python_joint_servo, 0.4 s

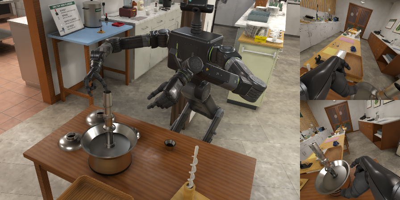R joints 79 45 -73 85 -97 38 -121, 630 -124 274, 7 76 -64, 100 -9 0, 49, tips 15 3 125, 15 91 125, 7 44 74, -10 40 66, -21 39 59. L joints 83 51 -63 97 47 -64 108, 648 235 380, 53 -57 -62, -73 -68 0, 35, tips 15 -13 124, 15 -81 125, 6 -43 74, -10 -41 66, -21 -39 60. Torso joints 291. Base. Camera 1257 768 856, -65 -57 -50, -68 73 5
right.servo_j([1.376, 0.789, -1.269, 1.486, -1.685, 0.657, -2.115])
right.gripper.move(0.049)
right.move_thumb(0.015, 0.003, 0.125)
right.move_index(0.015, 0.091, 0.125)
right.move_middle(0.007, 0.044, 0.074)
right.move_ring(-0.010, 0.040, 0.066)
right.move_little(-0.021, 0.039, 0.059)
left.servo_j([1.457, 0.885, -1.096, 1.692, 0.821, -1.118, 1.876])
left.gripper.move(0.035)
left.move_thumb(0.015, -0.013, 0.124)
left.move_index(0.015, -0.081, 0.125)
left.move_middle(0.006, -0.043, 0.074)
left.move_ring(-0.010, -0.041, 0.066)
left.move_little(-0.021, -0.039, 0.060)
torso.move(0.291)
base.move(0.000, 0.000, 0.000)

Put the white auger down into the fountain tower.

right.servo_j([1.376, 0.789, -1.269, 1.485, -1.684, 0.658, -2.115])
right.move_thumb(0.015, 0.004, 0.125)
right.move_middle(0.007, 0.044, 0.075)
right.move_ring(-0.010, 0.040, 0.067)
right.move_little(-0.022, 0.039, 0.059)
left.servo_j([1.360, 1.113, -1.030, 1.725, 0.927, -0.984, 1.774])
left.move_thumb(0.014, -0.012, 0.124)
